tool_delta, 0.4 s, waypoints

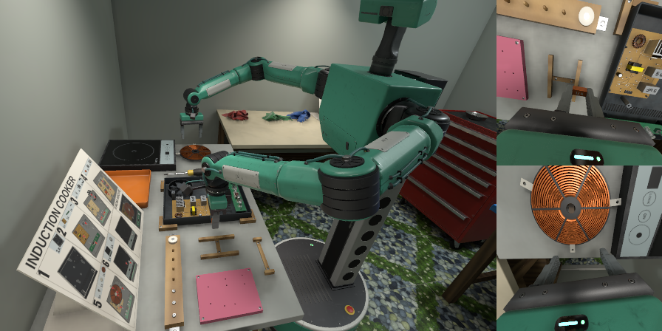R -231 592 1263, 0 100 0, -91 0 -40, 80. L -38 582 626, 1 100 0, -25 0 97, 27. Base. Camera 661, 6 50 86, 99 -12 0

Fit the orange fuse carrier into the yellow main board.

R499500501 L508597506500500500473 B500500500
